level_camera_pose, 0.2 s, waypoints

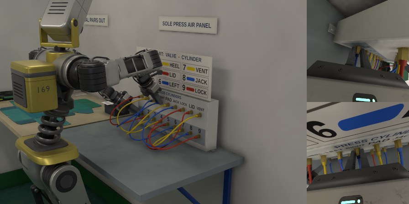R 29 444 1736, 46 81 36, 61 1 -79, 15. L -76 548 1876, 83 54 -13, 40 -74 -54, 15. Base. Camera 617, 0 25 97, 100 -1 0
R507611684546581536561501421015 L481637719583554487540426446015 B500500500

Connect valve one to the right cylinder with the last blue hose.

R507611684546581536561500421000 L481637719583554486539426446000
